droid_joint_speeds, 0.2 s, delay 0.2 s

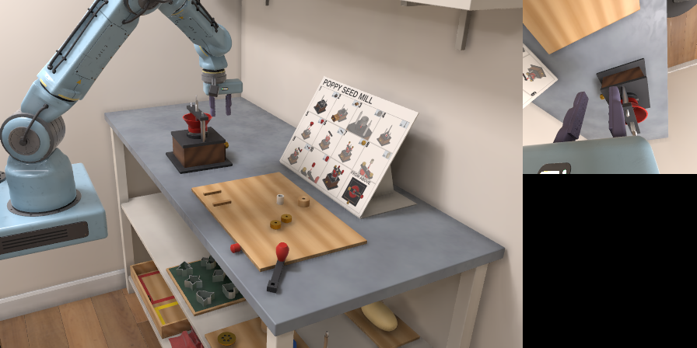R joints 23 35 49 105 -49 64 -58, 538 91 204, 1 0 -100, -99 16 -1, 33. Torso joints 585. Camera 16 -1249 644, 41 82 -40, 90 -44 2

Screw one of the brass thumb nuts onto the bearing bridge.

[0.38, 0.14, -0.24, -0.02, 0.01, -0.21, -0.13, 0.54, 0.000]
